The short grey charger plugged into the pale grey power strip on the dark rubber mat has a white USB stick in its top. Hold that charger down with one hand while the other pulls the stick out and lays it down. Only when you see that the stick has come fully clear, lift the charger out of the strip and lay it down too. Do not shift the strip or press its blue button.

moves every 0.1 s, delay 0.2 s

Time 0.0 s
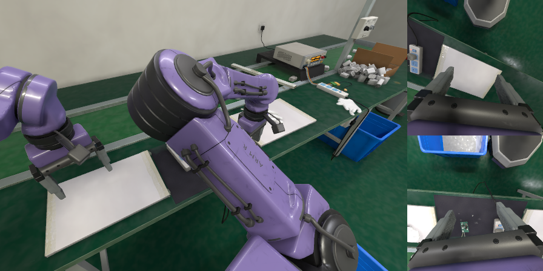C542 R538617366500600500430500429094e490532303 L431594314500600500430500429094e411538233

hold
R497504505504497501500 L503500504502497499500
R493510514511492502500 L507499510506491497500
R488516524520486503500e508490495 L512499518510485495500
R485520531526483503500e523476495 L515499524514480492500
R481521535530481500500e531471497 L518499527515476490500
R479520537532482497500e534473501 L519498529516475488500
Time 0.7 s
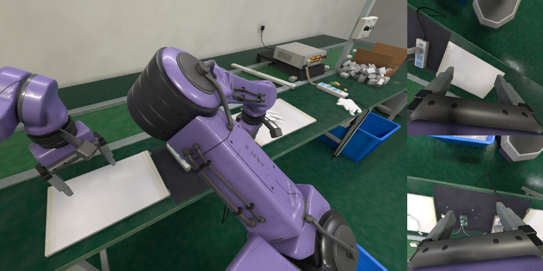C542 R535621371497599514438509422094e491531303 L434593318503600508438508422094e410539233

R478517536532484493500 L519497530515475487500
R478515532529487490500e498504505 L518497529515476486500
R478513529525489487500e471524502 L518497529514477484500
R477512528520490485500e459534500 L518497529514477483500
R474510528514491485500e467530500 L519497530514477481500
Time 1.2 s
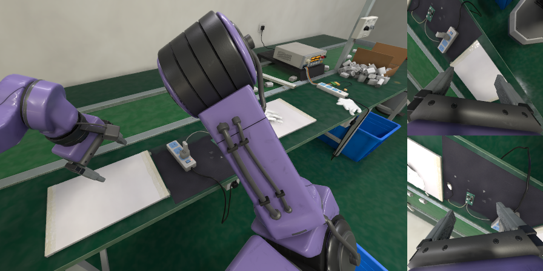C542 R525630387495583556462550423094e498526304 L442592332514593534477537410094e406545234

R472509526506492485500e490513506 L520496531514477479500
R472508522498492487500e517493515 L520496531514477478500
R474507518490492490500 L519496529512479478500
R476504515486492493500 L518496526511482479500
R476501514483491496500e624477556 L517496525510484480500
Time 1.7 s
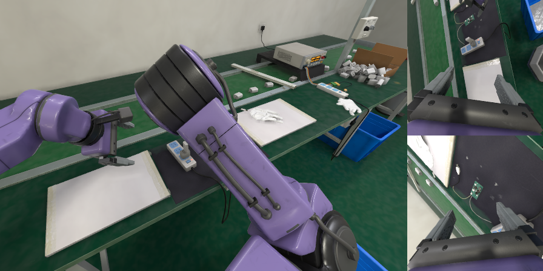C542 R515634397504577563482563424094e493531306 L450591343523580556516553417094e404550235

R477499512480489499500e622500554 L517496524509486480500
R478500509477487502500e606522549 L516496523509486480500
R477502506472483505500 L516495525509486477500
R476502504469479510460 L516495526510485474460
R477502503468475515460 L518495528510486471460
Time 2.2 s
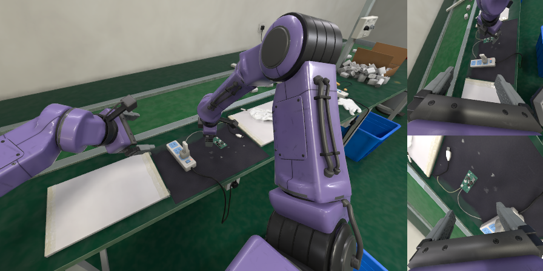C542 R503635402498593536499536407094e543529331 L457590355530561573554553434094e404558239

R480501501469473520460 L520495529510487470460
R482499500472473524480 L520494529509488469500
R483497498476473527500 L519494528509490469500
R485496497481474529500 L517494527509491469500
R487495496485476529500 L517494526509493470500
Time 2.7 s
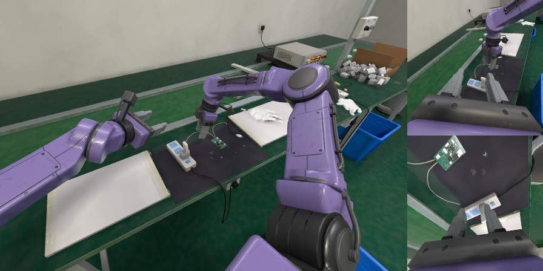C542 R495635403470595491528500404042e557551343 L464588366535538586581533452050e406566244

R489495496489480527500 L516494523508495473500
R492496496492483524500 L512495519506496477500
R494497497496489516500 L507497512504498485500
hold
R498499498
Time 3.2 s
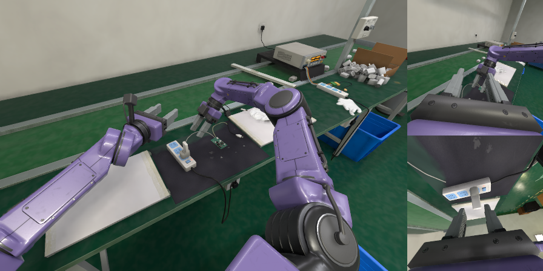C542 R490633401444572459559499419042e551570349 L472585377538512592592501462050e414587251

hold
hold
R500500500
hold
L500502500
Re500503500 L500504499e500506500
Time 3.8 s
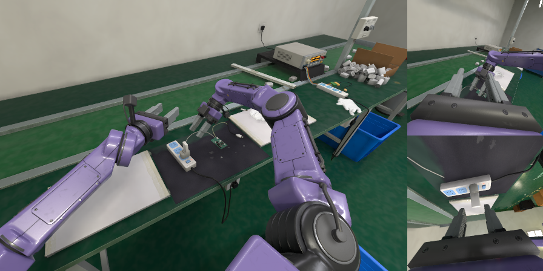C542 R490633401443571458560501420042e551570349 L472585377538511592592500462050e415588251

R500499500 L500507499
R500499500499500500500e502507499 L500509500e500511500
Re503508499 L499510500e500512500
Re503510499 L500513500e500515500
Re503510498 L500515500e500516500
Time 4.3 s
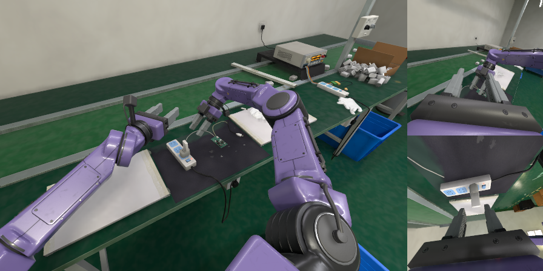C542 R490630401443571458560500420042e552569349 L472586377538511592592500462050e415589251

Re503511498 L500518500e500518500
Re503512498 L500520500e500520500
Re503513498 L500522499e500522500
R500499499e503513498 L500523499e500523500
Re502513498 L500524499e500524500
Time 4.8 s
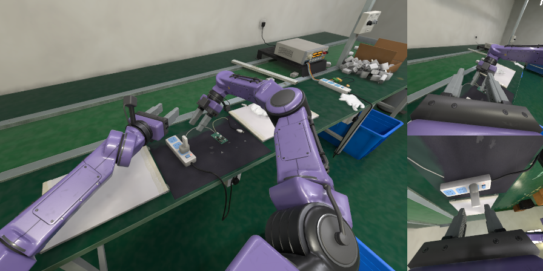C542 R490623401443571458560500420042e552566349 L472586377538511592592500462050e415588251

Re502514498 L500525500e500525500
Re501515498 L500526500e500525500
Re501516498 L500526500e500525500
Re500516498 L500525500e500524500
Re500517498 L499524500e500524500
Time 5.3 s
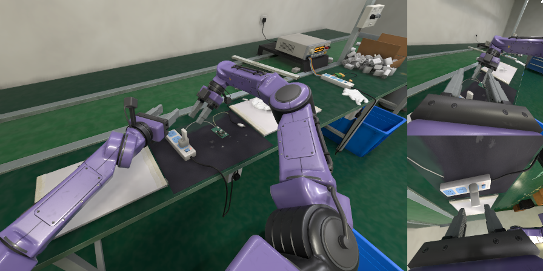C542 R490614401443571458560500420042e554563348 L472587377538511592592500462050e415589251

Re499517498 L499523500e500524500
Re498517498 L500524499e500524500
Re497517498 L500525499e500525500
Re497518498 L500525499e500525500
Re497518498 L500525500e500525500
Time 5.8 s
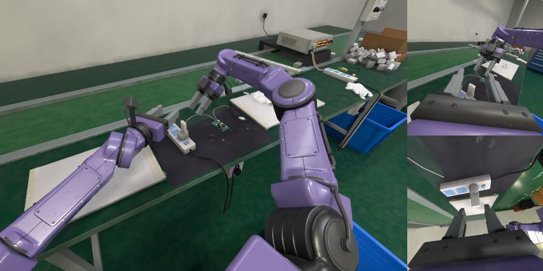C542 R490603401443571458560500420042e553559347 L472587377538511592592500462050e415589251

Re496518498 L500524500e500525500
Re495518499 L500524500e500525500
Re494518499 L500524500e500525500
Re494518499 L500524500e500524500
Re493518499 L500523500e500523500
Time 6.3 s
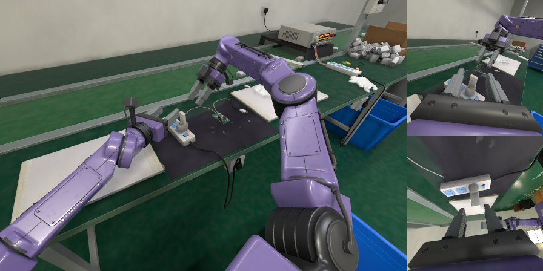C542 R490591401443571458560500420042e551556346 L472587377538511592592500462050e415590251

Re492518499 L500521500e499522500
Re491519499 L500519499e499521500
Re492517499 L500516499e499518500
R500501500e493514499 L500514499e499515500
Re494511499 L500512500e500512500
